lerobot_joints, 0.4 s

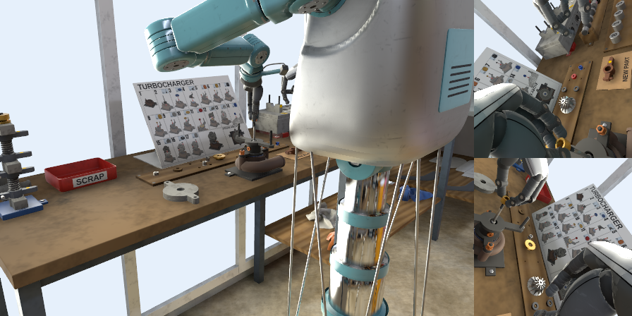R joints 19 46 -20 123 57 -76 -5, 404 -216 202, 0 0 -100, 71 70 0, 11, tips 15 29 124, 15 65 125, 6 44 75. L joints 69 27 -91 117 36 -66 56, 387 -5 180, 0 1 -100, -75 66 0, 8, tips 15 -34 124, 24 -59 125, 6 -56 125. Torso joints 455. Base. Camera -413 838 406, 69 -66 -30, -69 -72 0
{"right_j1.pos": 18.7, "right_j2.pos": 45.5, "right_j3.pos": -19.7, "right_j4.pos": 122.6, "right_j5.pos": 56.7, "right_j6.pos": -76.1, "right_j7.pos": -4.9, "right_grip.pos": 11, "right_thumb_x.pos": 15.2, "right_thumb_y.pos": 28.8, "right_thumb_z.pos": 123.8, "right_index_x.pos": 15.4, "right_index_y.pos": 65.3, "right_index_z.pos": 125.0, "right_middle_x.pos": 6.1, "right_middle_y.pos": 43.8, "right_middle_z.pos": 74.5, "left_j1.pos": 68.6, "left_j2.pos": 26.9, "left_j3.pos": -91.0, "left_j4.pos": 116.7, "left_j5.pos": 36.1, "left_j6.pos": -66.4, "left_j7.pos": 55.6, "left_grip.pos": 9, "left_thumb_x.pos": 14.9, "left_thumb_y.pos": -34.0, "left_thumb_z.pos": 123.8, "left_index_x.pos": 23.7, "left_index_y.pos": -58.7, "left_index_z.pos": 124.9, "left_middle_x.pos": 6.2, "left_middle_y.pos": -55.8, "left_middle_z.pos": 125.4, "t1.pos": 454.7, "forward.pos": 0.0, "left.pos": 0.0, "turn_left.pos": 0.0}

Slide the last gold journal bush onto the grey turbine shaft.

{"right_j1.pos": 18.7, "right_j2.pos": 45.5, "right_j3.pos": -19.7, "right_j4.pos": 122.6, "right_j5.pos": 56.7, "right_j6.pos": -76.1, "right_j7.pos": -4.9, "right_grip.pos": 12, "right_thumb_x.pos": 15.3, "right_thumb_y.pos": 29.3, "right_thumb_z.pos": 123.9, "right_index_x.pos": 15.1, "right_index_y.pos": 64.6, "right_index_z.pos": 124.9, "right_middle_x.pos": 6.1, "right_middle_y.pos": 43.8, "right_middle_z.pos": 74.0, "left_j1.pos": 67.1, "left_j2.pos": 26.5, "left_j3.pos": -92.0, "left_j4.pos": 116.0, "left_j5.pos": 32.5, "left_j6.pos": -66.0, "left_j7.pos": 56.2, "left_grip.pos": 0, "left_thumb_x.pos": 15.0, "left_thumb_y.pos": -39.1, "left_thumb_z.pos": 122.5, "left_index_x.pos": 23.6, "left_index_y.pos": -56.3, "left_index_z.pos": 124.2, "left_middle_x.pos": 6.1, "left_middle_y.pos": -53.0, "left_middle_z.pos": 124.2, "t1.pos": 454.7, "forward.pos": -0.1, "left.pos": 0.0, "turn_left.pos": 0.0}
